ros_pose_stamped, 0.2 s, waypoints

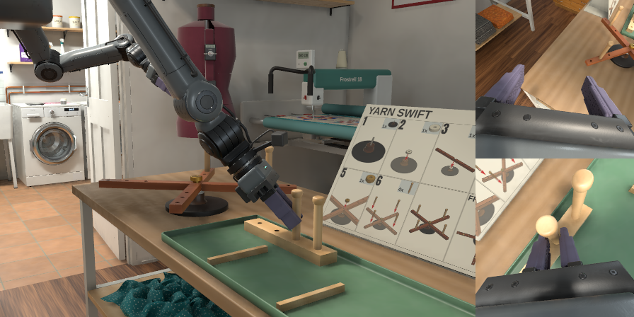R 360 -741 64, 47 -48 -74, -71 -70 0, 20. L 538 83 286, 40 -72 -56, -90 -43 -9, 94. Base. Camera -208 -1422 331, 54 83 -17, 84 -55 0
right_pose: {position: {x: 0.3598, y: -0.7408, z: 0.0644}, orientation: {x: 0.861, y: -0.359, z: 0.332, w: 0.137}}
right_gripper: {position: 0.0198}
left_pose: {position: {x: 0.5381, y: 0.0829, z: 0.2864}, orientation: {x: 0.734, y: -0.490, z: 0.417, w: 0.214}}
left_gripper: {position: 0.0940}
base: {forward: 0.0000, left: 0.0000, turn_left: 0.000}

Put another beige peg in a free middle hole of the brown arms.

right_pose: {position: {x: 0.3599, y: -0.7404, z: 0.0645}, orientation: {x: 0.861, y: -0.359, z: 0.332, w: 0.137}}
right_gripper: {position: 0.0000}
